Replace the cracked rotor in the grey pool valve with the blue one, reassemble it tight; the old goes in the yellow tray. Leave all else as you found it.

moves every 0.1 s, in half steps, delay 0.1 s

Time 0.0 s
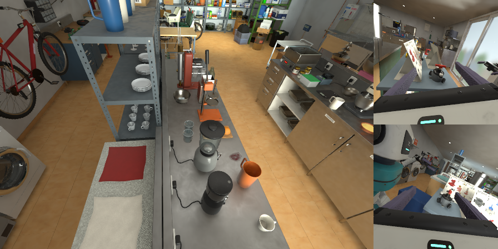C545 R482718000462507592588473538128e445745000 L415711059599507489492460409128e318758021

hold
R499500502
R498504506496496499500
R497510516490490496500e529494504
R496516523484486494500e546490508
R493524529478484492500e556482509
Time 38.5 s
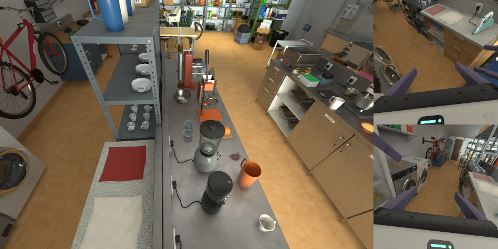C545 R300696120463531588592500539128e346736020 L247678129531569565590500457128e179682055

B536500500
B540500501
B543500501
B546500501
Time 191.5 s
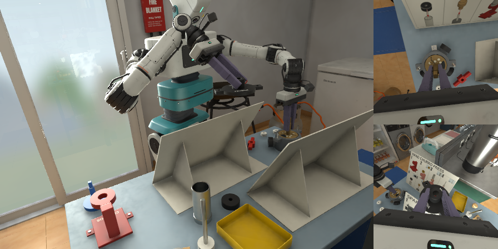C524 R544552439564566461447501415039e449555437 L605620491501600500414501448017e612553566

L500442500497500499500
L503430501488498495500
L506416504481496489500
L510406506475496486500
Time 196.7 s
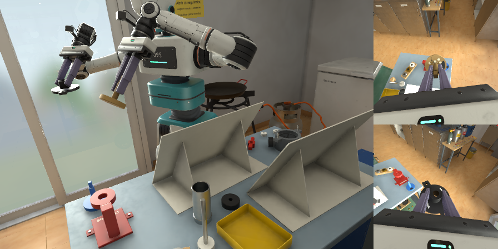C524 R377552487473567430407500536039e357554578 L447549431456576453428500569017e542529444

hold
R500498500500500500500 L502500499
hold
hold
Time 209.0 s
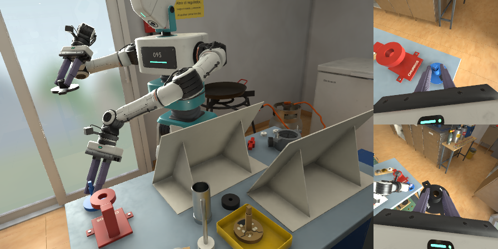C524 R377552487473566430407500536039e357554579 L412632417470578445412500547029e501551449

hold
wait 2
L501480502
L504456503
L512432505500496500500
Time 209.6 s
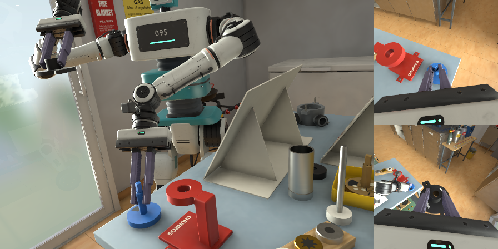C518 R408502430498566425400500502039e358504510 L464580375490578438401500516017e539499435

L516416516500494500500e520446495
L521408522500494500500
L523408523500494498500
L525408523502494498500
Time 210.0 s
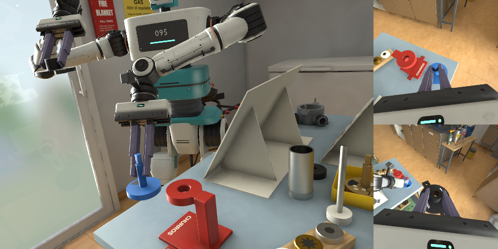C518 R408502430498566425400500502039e358504510 L468563379492578438401499512017e544489434

L525406525502494500500
L526408527500492500500
L526408527500492500500
L525408525500494500500e522446513
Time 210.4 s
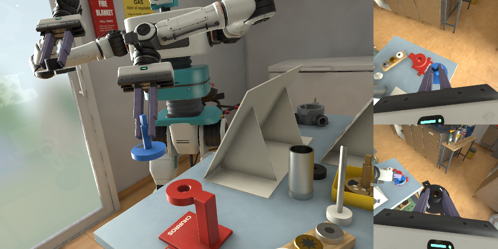C518 R408502430498566425400500502039e358504510 L473542384495578438400500508017e550478435

L525408525500494500500
L526408527500494500500
L526408527500494498500
L525410525500494498500
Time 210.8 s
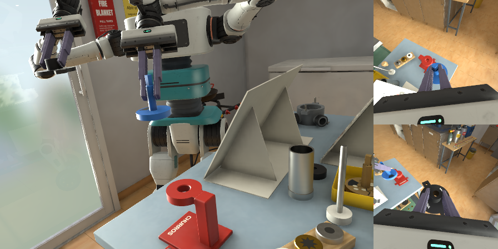C518 R408502430498566425400500502039e358503510 L479522390497578437400499503017e556467439

L523416523500494500500
L518434518500494500500
L511456511
L505478505
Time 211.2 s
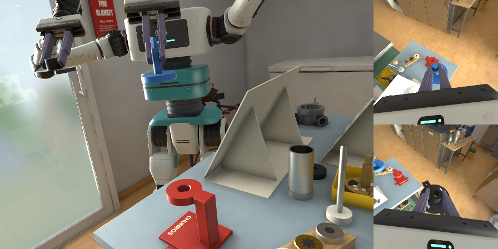C518 R408502430498566425400500502039e358503510 L484504395500578437400500499017e558460442

hold
hold
hold
hold
hold
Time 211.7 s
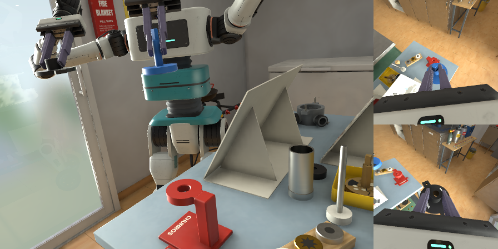C518 R408502430498566425400500502039e358503510 L484501396501578437400500499017e558458443

B500500504
B500500511
B500500518
B500500525
R502500500 B500500533
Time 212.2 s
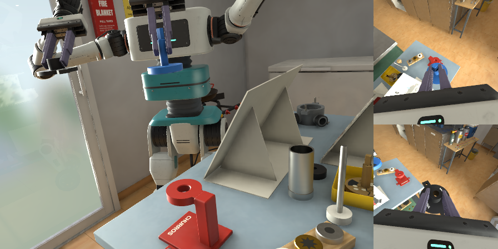C518 R412502427501566425400500499039e359503506 L489501396503578437400500495017e561458445

L502500500 B500500540
B500500546
B500500552
R502498500 L502498502 B500500557
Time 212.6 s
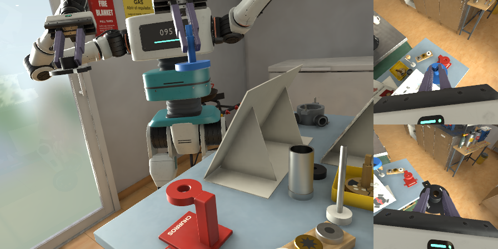C518 R426502419510566426401500487039e365504491 L506501397510578438401500483017e572458454

L502498502500498500500 B500500562
B500500567
B500500571
B500500574
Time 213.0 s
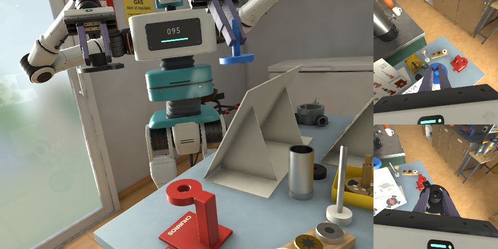C518 R450502409524566429405500469039e377503467 L534501403522578441407500464017e587458472

B500500577
B500500579
B500500581
L500500502 B500500581
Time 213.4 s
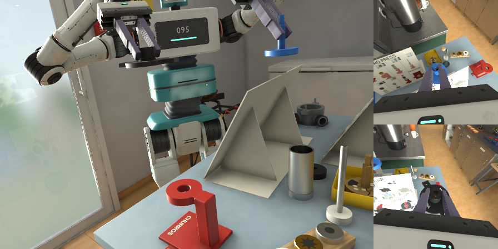C518 R483502403540566437415500447039e397503443 L565501418536578448418500443017e600458497

B500500581
B500500580
B500500579
B500500577
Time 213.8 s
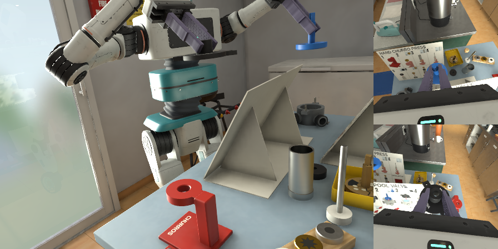C518 R517502406554566449431500427039e424503423 L593501441547578459435500424017e608458527

B500500574
B500500570
B500500566
B500500562
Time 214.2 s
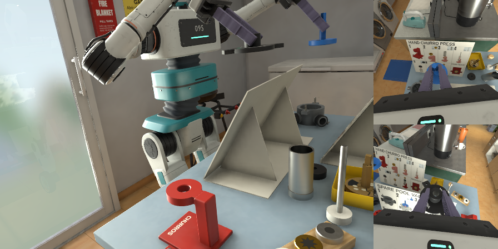C518 R547502416565566463450500413039e453503411 L613501468556578471454500411017e607458555

B500500557
L500498498 B500500552
B500500545
B500500539
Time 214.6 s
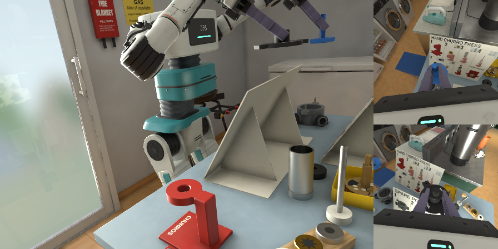C518 R569502429570566475466500406039e477503407 L624501491560578482471500404017e603458576

R498498498 B500500532
L498500500 B500500525
L498500498 B500500517
R498500498 B500500510
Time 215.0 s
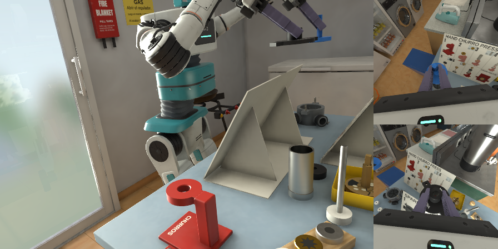C518 R579502438573566482476500403039e490503406 L628501505561578488481500402017e598458587

L500500498
hold
hold
hold
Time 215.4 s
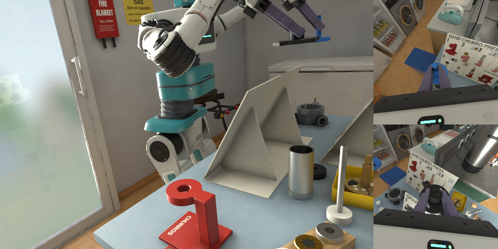C518 R581502439573566484478500402039e492503406 L629501507562578489483500402017e598458589

L498520500500498500500
L496544502500496500500
L494568503500494500500
L492586503500494502500
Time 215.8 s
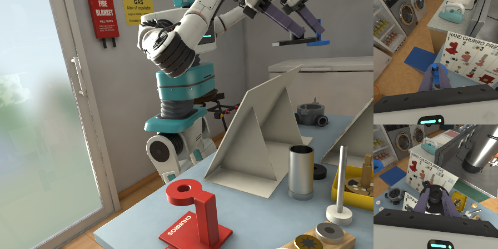C518 R581502439573566484478500402039e492503406 L629506508562578490484500401017e598460588

L490594503500494502500
L490596503500492500500
L491596505500492500500
L489596505500492500500e510540483
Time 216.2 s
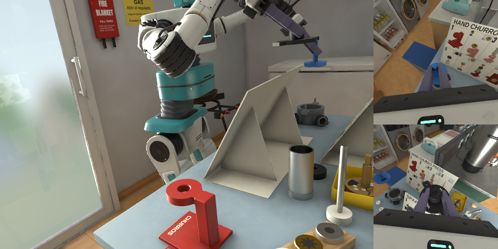C518 R581502439573566484478500402039e492503406 L627526508562578494490500401017e601469586

L490596503500492500500e508538481
L490594503500494500500e505540477
L492586503500494500500
L494576503500494500500
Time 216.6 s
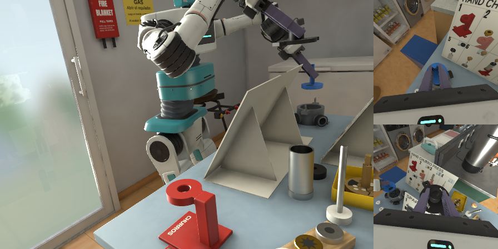C518 R581502439573566484478500402039e492504406 L625548509563578498496500400017e603478581

L498560502
L500540500
L500520500
hold
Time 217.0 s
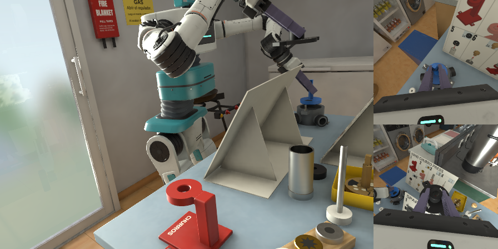C518 R581502439573566484478500402039e492503406 L624562510563578499499500400017e604486578

hold
hold
L498508502
L498518502
L500522500
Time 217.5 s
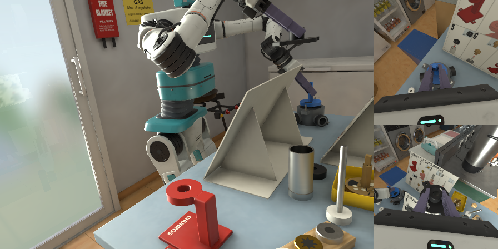C518 R581502439573566484478500402039e492503406 L624564510562578499498500400017e604487578

L500520500
L500520500
L500518500498498500500
L500510500
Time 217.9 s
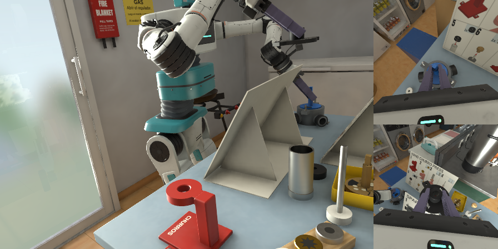C518 R581502439573566484478500402039e492504406 L624569510562578499499500400017e604490577

hold
hold
L500500500500502500529
hold
L500500500500500500500
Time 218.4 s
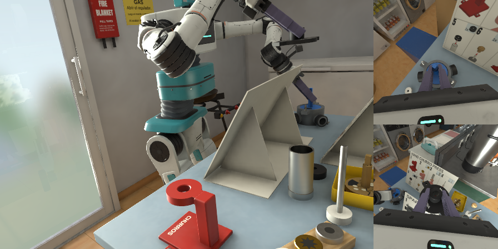C518 R581502439573566484478500402039e492503406 L624569510562578499499500400017e604491578

hold
hold
hold
R505500511500498500500 L494490499
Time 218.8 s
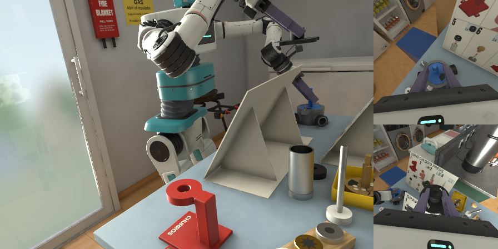C518 R581502439573566484478500402039e492504406 L624569510562578499499500400046e604491577

R518502532500496500500 L486470500
R535502554500494500500 L478452501
R548504577500490500500 L474442503500502500500e498462502
R556508588500488498500 L482442514500508500500
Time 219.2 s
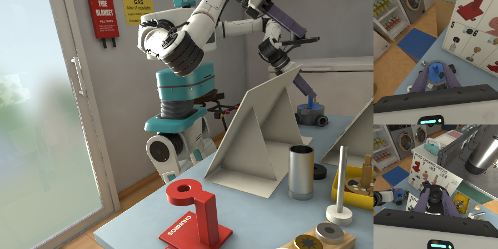C518 R585502446573567486481500402039e500503408 L621563510562578499499500400046e604488578

R556510592500488498500 L492450533500516500500
R556512592500488500500 L505458554500524500500
R556516592500488500500 L516460575500530498500
R554520592500486498500 L519470588502532498500
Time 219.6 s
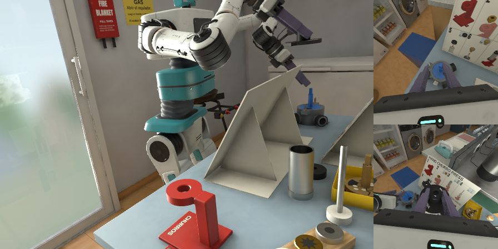C518 R598505466574567492490500401039e517503418 L619552517562578491487499401046e604480590

R554526590500486498500 L520482592502534498500
R553534586502488500500 L520496590500534500500e432516666
R551542584502488500500 L518510591500532500500e413528658
R549550581500486498500 L514518577500528498500e413536624
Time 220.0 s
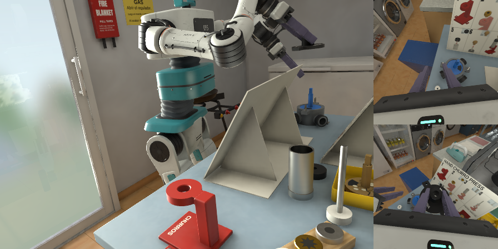C518 R610511486575567499499500400039e530505429 L624547536559577475461500408046e594480626

R544560573500486498500 L511522553500522498500e431530579
R538572564502488500500 L508518529500512498500
R533582554502488500500 L504508514500504500500
R526590543500488500500
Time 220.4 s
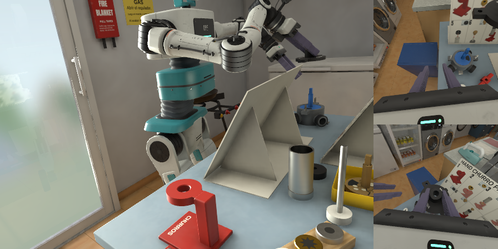C518 R620524502575566506509500400039e536511439 L626551549555576465446500416046e579487646

R516596530500488500500
R510588517502488500500
R505566505502492500500
R500540502500496500500
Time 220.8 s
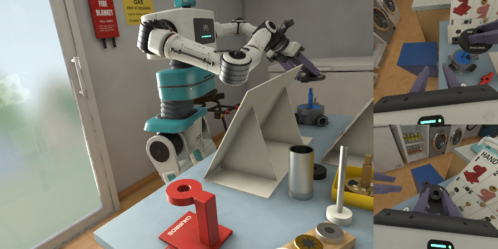C518 R625544510574566513518500402039e534520442 L626552549554576465446500416046e578487646

L500500500
hold
hold
hold
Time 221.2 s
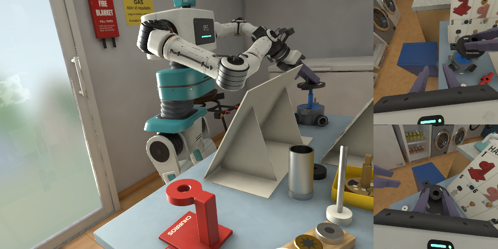C518 R625549511573566515520500402039e532523442 L626552549554576465446500416046e578487646

hold
R500498498
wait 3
R500512500
R500526500
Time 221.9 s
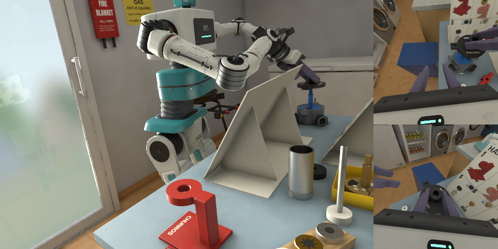C518 R625549510573566515520500402039e532523442 L626552549554576465446500416046e578487646

R500534500
R500536500
R500536500
R498536500
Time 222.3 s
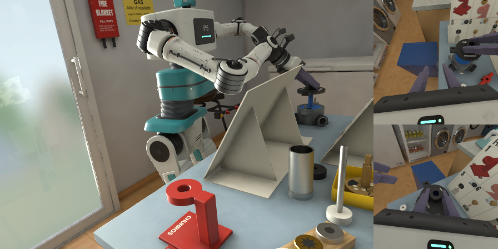C518 R625556510574566514519500402039e530526442 L626552549554576465446500416046e578487646

R498534500
R500530500
R500524500
R500520500
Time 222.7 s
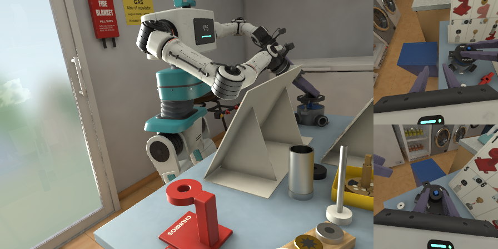C518 R625564510573566514520500402039e528530443 L626552549554576465446500416046e578487646

R498520500
R498520500
R500518500
R500516500
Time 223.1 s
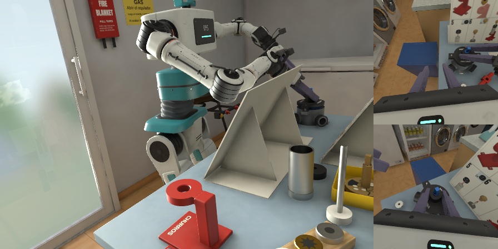C518 R625569510574566514520500402039e527532443 L626552549554576465446500416046e578487646

R500510500
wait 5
R500502500
hold
hold
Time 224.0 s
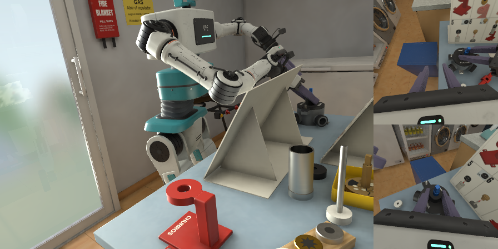C518 R625571510574566515520500402039e527533444 L626551549554576465446500416046e578487646

R500502500500502500525
hold
R500502502500500500500
hold
hold
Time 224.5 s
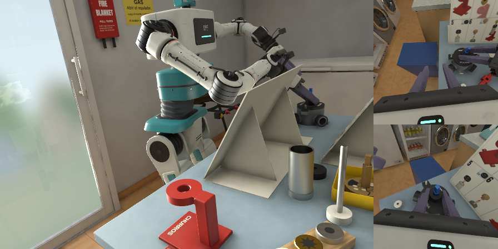C518 R625571510574566514519500402039e527533444 L626552549554576465446500416046e578487646

hold
R494488497 L498506498502498504496
R481468496 L494516497505496509500
R469448492 L487528496510492515500
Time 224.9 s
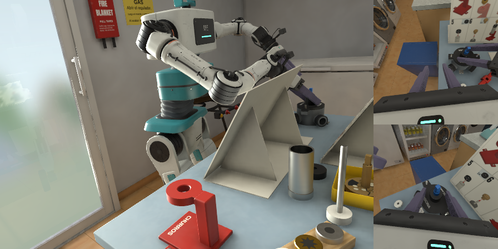C518 R624570510574566514519500402064e526533443 L626552549554577466447500415046e579487646

R461432491500502502500e501472474 L481538494513488521500
R454422488499502504500 L477544491515486524500
R446416485499502506500 L477546491516484528500
R443412479499504506500 L477546491514484528500
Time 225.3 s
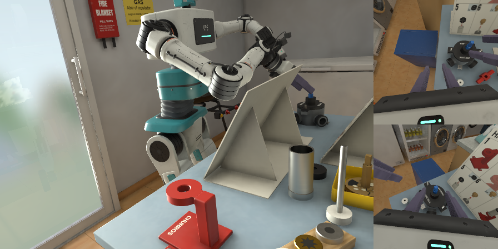C518 R616556508573567514518500402064e526528438 L622560548544587477454500411042e587484636

R440412475499504506500 L475544491512484529500
R440416469499504508500 L475542491512486529500
R437420462499504508500 L474542489512486529500
R435428450499504506500 L474542489510484529500e524504449
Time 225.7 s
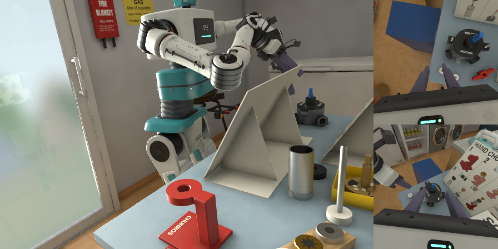C518 R602537503570570511516500401064e527519432 L616570546525596491465500406042e595484624

R436440440499504506500 L474542489508484527500e519506457
R437452429499504508500 L479534491505488524500
R437462419499504508500 L485524492504492518500
R439464417499504508500e429460436 L491514495504496512500
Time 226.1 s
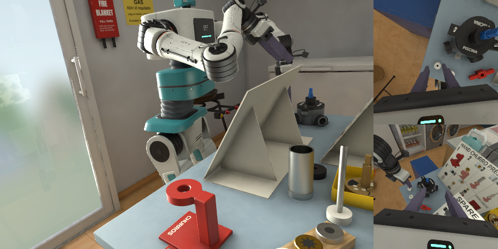C518 R588523490567573509513500401064e521512423 L611579543505600499476500403042e600485614

R438462421499504508500e424446439 L494506497501498504500
R445462434499504506500e436458458
R458468455e455474476
R477478475499502504500 L502500502
